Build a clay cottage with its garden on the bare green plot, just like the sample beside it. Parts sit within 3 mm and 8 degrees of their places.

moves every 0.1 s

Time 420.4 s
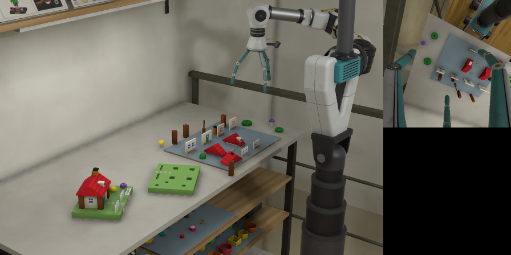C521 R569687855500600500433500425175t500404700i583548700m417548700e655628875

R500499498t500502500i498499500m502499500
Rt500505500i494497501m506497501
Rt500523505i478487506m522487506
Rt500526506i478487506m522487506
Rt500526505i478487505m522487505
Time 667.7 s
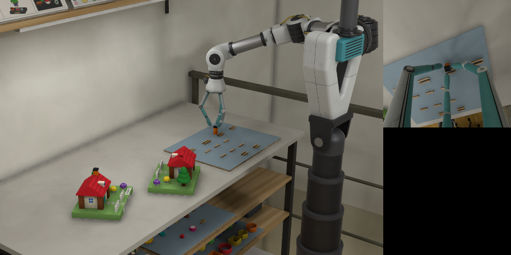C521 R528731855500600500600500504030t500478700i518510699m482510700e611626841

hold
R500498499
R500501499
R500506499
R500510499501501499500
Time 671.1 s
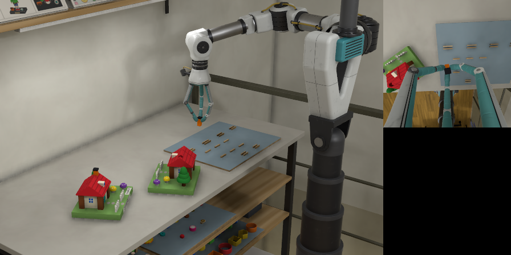C521 R509704796500600501593500538012t500488699i512507700m490506700e591613831

R477494425499486500500
R477495425500487500500
R477496426500488500500
R476497426500489501500
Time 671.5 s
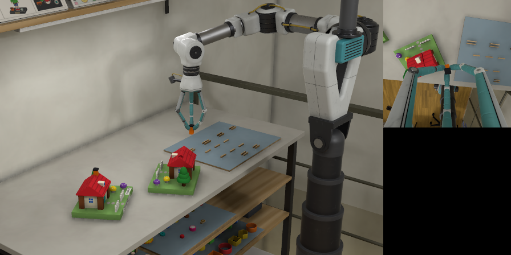C521 R501703771500600501586499551012t500488699i512507700m489506699e576612819

R477499427499490501500
R479503431499492501500
R482506439500495500500
R486511453500497500500
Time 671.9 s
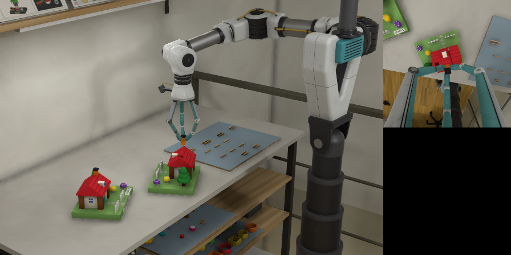C521 R494704749500600500581500559012t500488699i512507700m489506699e564614804

R490514469
R495514483i494495498m506496498
hold
R500503497500500501500
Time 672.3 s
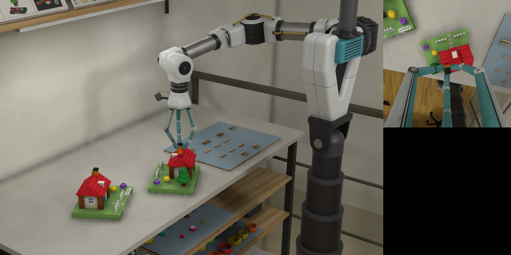C521 R492709743500600500580500559012t500488699i511507700m489506699e560617797

hold
hold
hold
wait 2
R500499498502497499500
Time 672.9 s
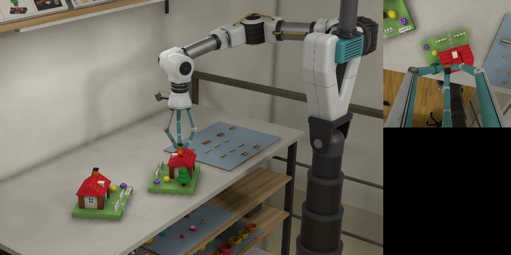C521 R492709743500600500580500560012t500488699i511507700m489506699e560617798

R500500497503494498500
R500500496504491497500
R500501497504491497500
R500501498
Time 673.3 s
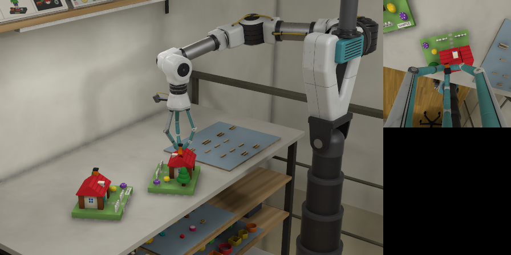C521 R492709742502600504575496566012t500488699i511507700m489506699e558617794

R500503498
R500503499501499500500
R501503499
R501504499
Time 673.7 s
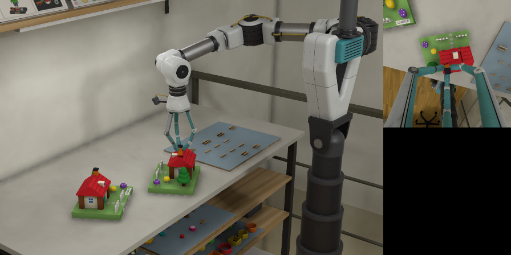C521 R492710742503600505573494568012t500488699i511507700m489506699e558617793

R501505499
R500506499
R500507499
R501507499
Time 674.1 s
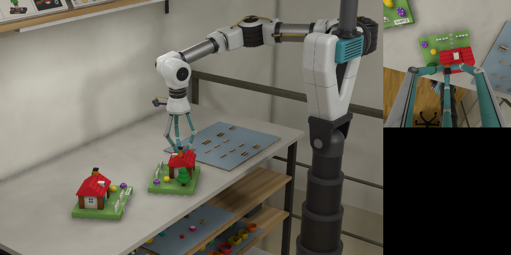C521 R492712742503600505573494568012t500488699i511507700m489506699e558618792

R501507499
R501506499
R500505499
hold
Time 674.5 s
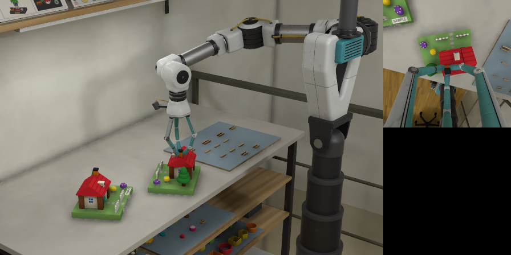C521 R492715742503600505573494568012t500488699i511507700m489506699e558620792

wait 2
Rt500503499i496497498m504497498
Rt500501500i499499500m501499500
Rt500499500i501500500m499500500
Rt500499500i501501500m499501500
